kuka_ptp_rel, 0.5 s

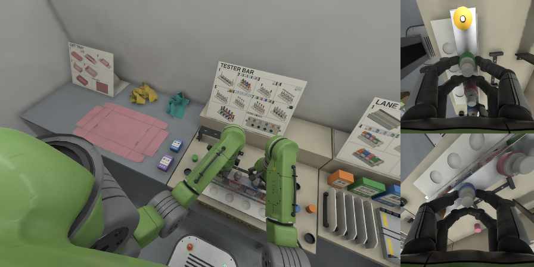R joints -16 -7 38 83 116 152 77, 459 -91 141, 0 0 -100, 57 82 0, 25, tips 18 -20 147, 18 21 146, -18 6 142, -18 -4 141. L joints -21 -15 52 75 57 -145 -110, 443 63 142, 0 0 -100, 99 -14 0, 23, tips 19 19 146, 18 -20 146, -18 -3 141, -18 6 141. Torso joints 805. Base. Camera 102 30 844, 55 24 -80, 40 -92 0

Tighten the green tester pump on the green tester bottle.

R: PTP_REL {A1 0.44, A2 0.58, A3 -2.31, A4 2.57, A5 -2.57, A6 2.97, A7 13.25}
R: GRIP(10.2)
R: SET_thumb({thumb_x 0.0, thumb_y -0.6, thumb_z 0.7})
R: SET_index({index_x 0.0, index_y 0.1, index_z 0.0})
R: SET_middle({middle_x 0.0, middle_y -1.0, middle_z -1.0})
R: SET_ring({ring_x 0.0, ring_y 1.0, ring_z 0.1})
L: GRIP(8.8)
